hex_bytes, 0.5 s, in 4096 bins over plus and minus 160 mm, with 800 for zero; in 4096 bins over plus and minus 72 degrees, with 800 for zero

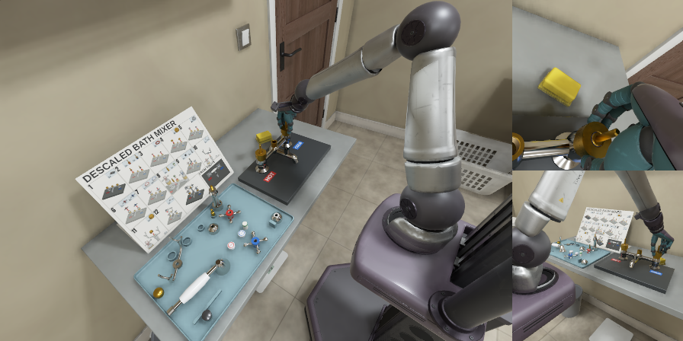R 73 580 815, 0 100 0, -38 0 92, 33, tips 13 23 124, 25 70 125, 6 72 125, -10 43 56, -22 42 51. Base. Camera 1504, -6 71 71, 100 9 0

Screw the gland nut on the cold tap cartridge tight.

80380E7E77FE7F68C7CF08158057FE8008008007FC7EA7F6800800800800800800800800800
